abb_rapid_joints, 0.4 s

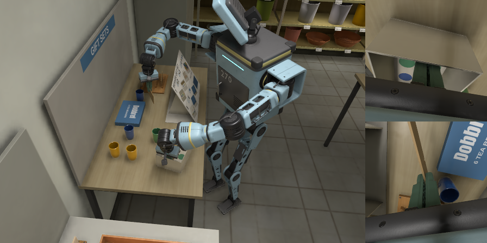R joints 105 69 -109 108 -93 76 -42, 407 -388 156, 0 0 -100, 99 -16 0, 2. L joints 89 14 -106 54 108 -73 -105, 530 102 63, -20 -16 -97, 63 -78 0, 2. Torso joints 511. Base. Camera 964 920 1162, -39 -63 -67, -86 51 2
T_ROB_R: MoveAbsJ [104.8,69.0,-109.1,108.3,-92.6,76.3,-41.6], vmax, fine, tool0;
T_ROB_R: g_MoveTo 1.7;
T_ROB_L: MoveAbsJ [89.1,13.8,-105.6,54.1,107.9,-73.0,-104.6], vmax, fine, tool0;
T_ROB_L: g_MoveTo 1.7;
Set_torso [511.3];
Set_base [0.0,0.0,0.0];

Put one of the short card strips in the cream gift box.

T_ROB_R: MoveAbsJ [103.2,50.9,-106.4,104.7,-91.2,76.4,-38.7], vmax, fine, tool0;
T_ROB_R: g_MoveTo 0.0;
T_ROB_L: MoveAbsJ [89.3,14.0,-105.6,54.5,107.9,-72.9,-104.4], vmax, fine, tool0;
T_ROB_L: g_MoveTo 0.0;
Set_base [-0.2,0.0,0.0];
